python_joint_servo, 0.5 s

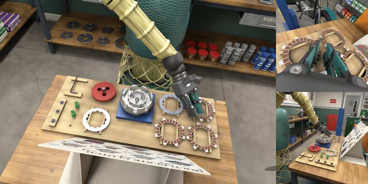R joints 132 4 54 118 -142 -28 -71, 642 282 51, 51 61 -61, 76 -64 0, 21. Torso joints 471. Camera 1171 104 752, -62 -8 -78, -23 97 8
arm.servo_j([2.307, 0.074, 0.947, 2.051, -2.476, -0.494, -1.243])
arm.gripper.move(0.021)
torso.move(0.471)

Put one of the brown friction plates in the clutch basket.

arm.servo_j([2.407, 0.166, 0.891, 2.095, -2.437, -0.394, -1.288])
arm.gripper.move(0.012)
